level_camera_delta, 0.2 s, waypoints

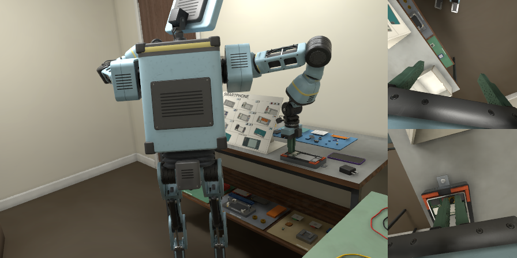R 423 575 1425, 0 100 1, 74 0 67, 11. L -211 249 1816, 0 100 0, -100 0 4, 110. Base. Camera 613, -2 29 96, 100 9 0

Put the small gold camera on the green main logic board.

R500501500500500500515 L500500500
